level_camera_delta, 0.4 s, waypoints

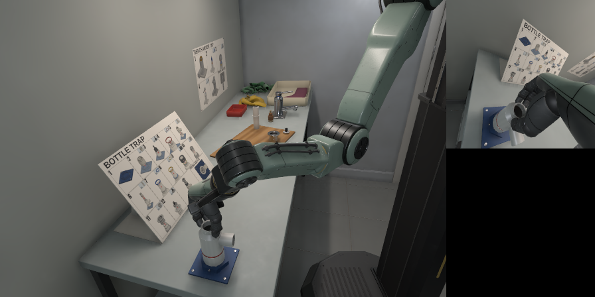R -82 480 503, 0 100 0, -57 -1 82, 34, tips 19 30 149, 30 82 150, 8 83 150, -13 52 67. Base. Camera 617, -5 47 88, 100 10 0

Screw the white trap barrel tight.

R500500500499499499499t500500500i500500500m500501500r500500501
